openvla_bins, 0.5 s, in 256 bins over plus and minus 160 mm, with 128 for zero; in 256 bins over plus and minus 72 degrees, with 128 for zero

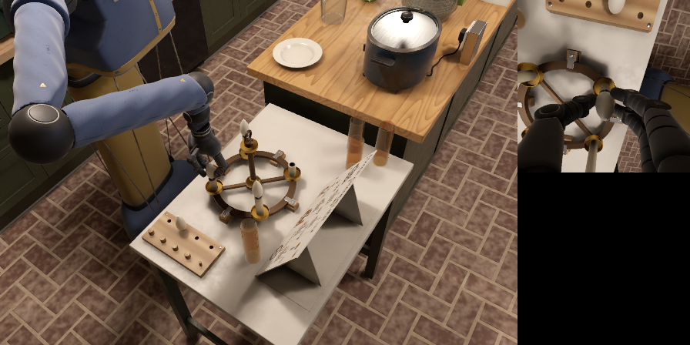R -156 -5 1493, 7 64 76, -87 -33 36, 21, tips 0 -22 177, 15 20 178, -15 22 178. Base. Camera 1255, -7 -64 -77

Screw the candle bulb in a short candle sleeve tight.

127 129 128 135 188 198 10 128 128 128 128 128 128 128 128 128 128 128 128
